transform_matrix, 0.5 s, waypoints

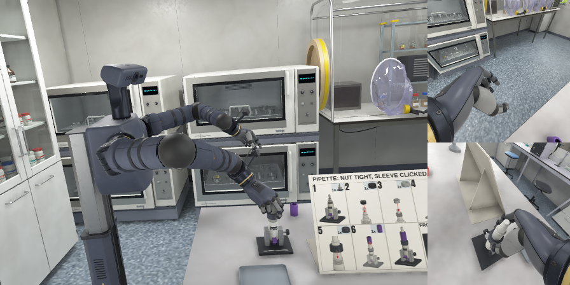R 572 -259 1038, 26 21 -94, 62 -79 0, 32, tips 15 22 124, 24 69 125, 5 69 125, -10 43 56, -22 42 51. L 611 168 1142, 53 -22 -82, -38 -92 0, 32, tips 15 -14 125, 15 -79 126, 6 -44 74, -9 -41 66, -21 -39 59. Base. Camera 358 -1232 1554, 3 97 -25, 100 -6 -8
right matrix: 0.743 0.616 0.263 0.572 0.580 -0.788 0.208 -0.259 0.335 -0.002 -0.942 1.038; gripper: 0.032; thumb: 0.015 0.022 0.124; index: 0.024 0.069 0.125; middle: 0.005 0.069 0.125; ring: -0.010 0.043 0.056; little: -0.022 0.042 0.051
left matrix: 0.756 -0.383 0.531 0.611 -0.314 -0.924 -0.220 0.168 0.575 0.000 -0.818 1.142; gripper: 0.032; thumb: 0.015 -0.014 0.125; index: 0.015 -0.079 0.126; middle: 0.006 -0.044 0.074; ring: -0.009 -0.041 0.066; little: -0.021 -0.039 0.059
base: 0.000 0.000 0.000

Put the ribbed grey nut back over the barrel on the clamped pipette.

right matrix: 0.771 0.577 0.270 0.571 0.541 -0.817 0.201 -0.259 0.336 -0.008 -0.942 1.035; gripper: 0.017; thumb: 0.016 0.037 0.121; index: 0.022 0.060 0.123; middle: 0.007 0.063 0.123; ring: -0.010 0.043 0.055; little: -0.021 0.042 0.051
left matrix: 0.755 -0.383 0.531 0.611 -0.314 -0.924 -0.221 0.168 0.575 0.000 -0.818 1.142; little: -0.021 -0.040 0.058
